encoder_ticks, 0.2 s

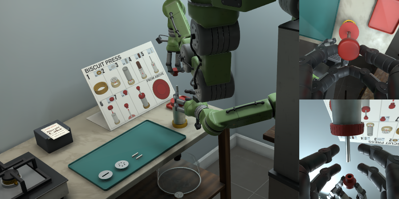R joints -57 -9 6 86 63 85 164, 484 -10 158, 97 -24 0, 24 97 0, 28, tips 18 -22 147, 18 22 147, -18 22 147, -18 -22 147. L joints -28 10 77 27 119 149 -102, 519 -31 265, 0 0 -100, 37 -93 0, 27, tips 18 21 146, 18 -23 147, -18 -5 141, -18 5 141. Torso joints 845. Base. Camera -708 996 947, 73 -51 -45, -61 -78 -10
1395,1940,2113,3028,2761,3014,3910,28,18,-22,147,18,22,147,-18,22,147,-18,-22,147,1733,2157,2919,2358,3398,3748,890,27,18,21,146,18,-23,147,-18,-5,141,-18,5,141,845,0,0,2048

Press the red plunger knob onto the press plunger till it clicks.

1395,1940,2113,3028,2761,3014,3910,28,18,-22,147,18,22,147,-18,22,147,-18,-22,147,1733,2157,2923,2354,3395,3752,887,12,18,-10,132,17,22,121,-18,19,126,-18,-18,127,845,0,0,2048
